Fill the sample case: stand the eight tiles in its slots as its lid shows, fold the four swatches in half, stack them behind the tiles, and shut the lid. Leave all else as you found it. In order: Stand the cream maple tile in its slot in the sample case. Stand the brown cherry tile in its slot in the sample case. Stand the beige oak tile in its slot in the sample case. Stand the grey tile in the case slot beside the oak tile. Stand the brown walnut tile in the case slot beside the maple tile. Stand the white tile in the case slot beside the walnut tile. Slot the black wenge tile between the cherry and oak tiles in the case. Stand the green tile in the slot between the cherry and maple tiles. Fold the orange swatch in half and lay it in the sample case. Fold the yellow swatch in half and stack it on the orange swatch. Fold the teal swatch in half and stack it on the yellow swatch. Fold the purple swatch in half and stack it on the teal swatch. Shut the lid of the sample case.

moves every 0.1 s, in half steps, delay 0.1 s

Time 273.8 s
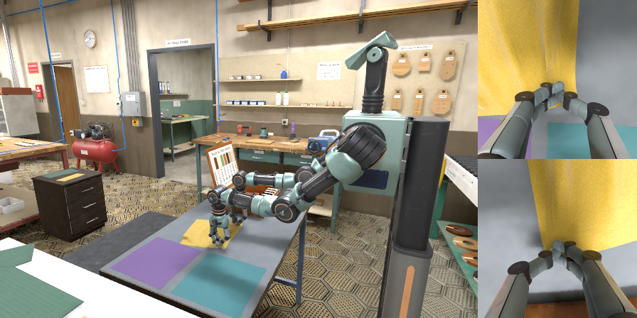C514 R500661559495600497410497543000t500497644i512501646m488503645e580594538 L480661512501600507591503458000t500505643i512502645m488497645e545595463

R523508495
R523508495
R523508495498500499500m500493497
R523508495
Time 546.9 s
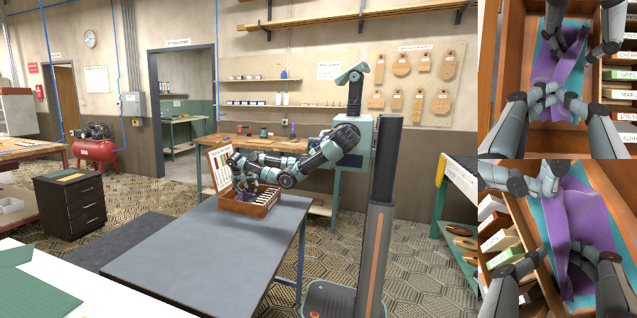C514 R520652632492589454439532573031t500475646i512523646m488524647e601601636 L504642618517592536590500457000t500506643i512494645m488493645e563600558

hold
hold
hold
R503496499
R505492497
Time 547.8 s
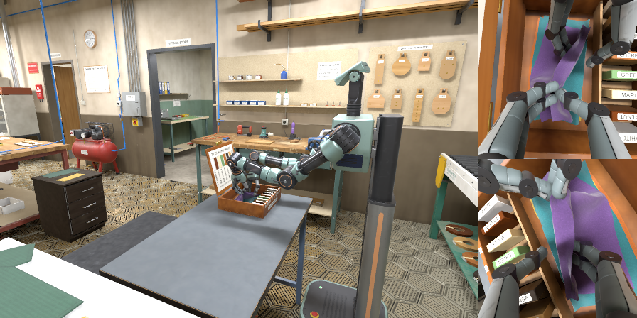C514 R521650630492589454439532573025t500479646i512521646m488521647e602602635 L504642618517592536590500457000t500506643i512494645m488493645e563600558

R499492504t500506500i500495500m500495500
R499492504t500506500i500495500m500495500
R499494504t500506500i500495500m500495500
R498494506t500506500i500495500m500495500
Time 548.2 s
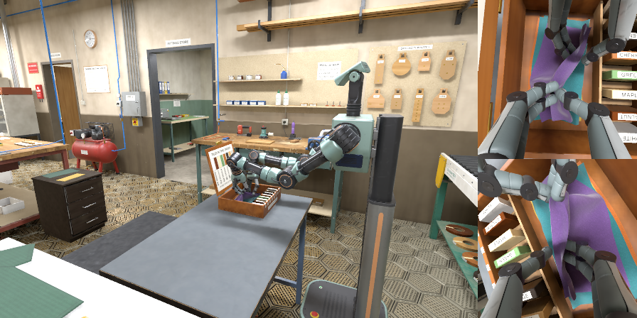C514 R520649631492589454439532573012t500486646i512515646m488516647e601601636 L504642618517592536590500457000t500506643i512494645m488493645e563600558

R499498504t500506500i500495500m500495500
R499498504t500506500i500495500m500495500
R499500504t500506500i500495500m500495500
R499500504t500506500i500495500m500495500
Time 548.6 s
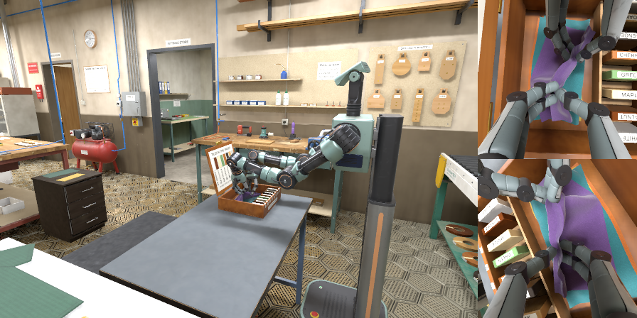C514 R519649632492589454439532573001t500492646i512510647m488510647e600600637 L504642618517592536590500457000t500506643i512494645m488493645e563600558

R499500504t500506500i500495500m500494500
Rt500506499i500494499m500494499
Rt500503498i500493499m500493499
Rt500503498i500492499m500492499
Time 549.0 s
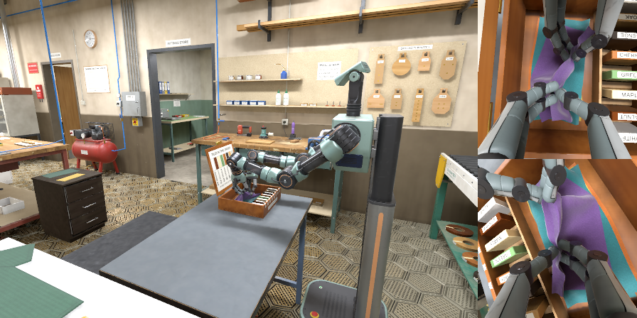C514 R519649633492589454439532573000t500493647i512509648m488509648e600599638 L504642618517592536590500457000t500506643i512494645m488493645e563600558

R503498499t500507497i500495498m500495498
Rt500513495i500492496m500493496
Rt500518492i500489494m500489494
Rt500518491i500487494m500487494
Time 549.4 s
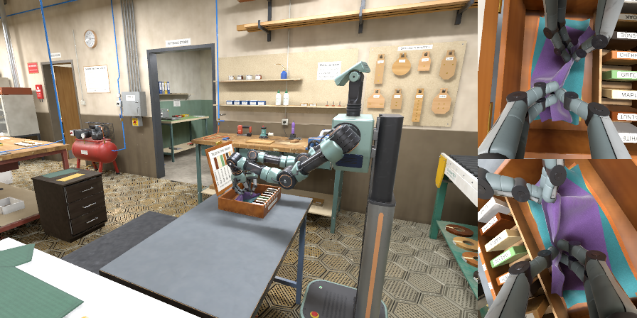C514 R519650633492589454439532573000t500495647i512508648m488508648e600599638 L504642618517592536590500457000t500506643i512494645m488493645e563600558

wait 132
L500498500t500495498i500504499m500504498
L497498501t500501500i500499500m500499500
L496498501t500508502i500493501m500494501
L496498501t500509502i500493501m500494501
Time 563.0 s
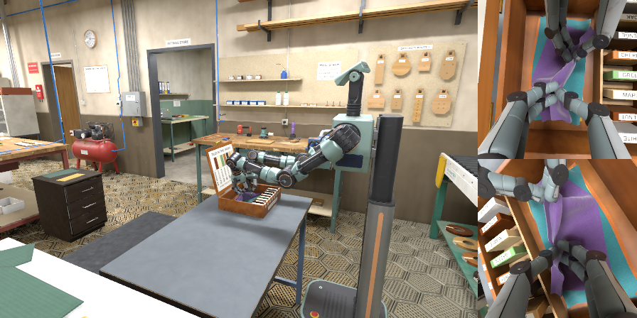C514 R519650633492589454439532573000t500495647i512508648m488507648e600599638 L503643619516592536590500457000t500507644i512493645m488492646e562599558

R501494503501498503500 L497498501t500511502i500490501m500491501
R501490504501494503500 L497498503t500505501i500495501m500495501
R501490504503490503500 L497500503t500507500i500493500m500493500
R499490504503490503500 L497500503t500504500i500496500m500496500
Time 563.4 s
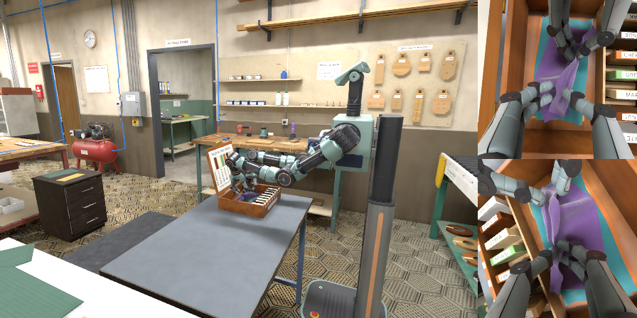C514 R518648634493589455436530571000t500495647i512508648m488507648e599598638 L502643619517592536590500457016t500517646i512484647m488484647e561598559

R501490503505490506500 L497500501t500507500i500494500m500493500
R501488504505490506500 L496498501t500503500m500496500
R501488504505490504500 L496498501t500506500i500494500m500494500
R501488504503490503500 L497498501t500503500i500496500
